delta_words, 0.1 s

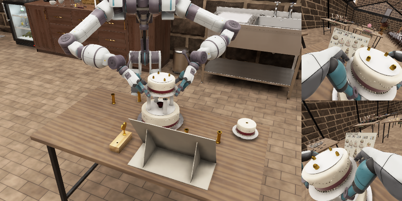R -30 759 1418, 70 71 8, 12 0 -99, 85, tips 23 -13 151, 22 130 153, 8 54 93. L 137 759 1434, -69 72 -8, -13 -1 99, 88, tips 19 17 149, 21 -128 153, 8 -54 93. Base. Camera 1750, -1 51 86, 100 1 0

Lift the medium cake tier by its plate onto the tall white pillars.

R right 4 up 4 away 1 tipaway 0 close 15t507504501i504490504m500500501 L left 5 up 3 away 1 cw 1 close 15t507492502i505507503m500500500 B500500500
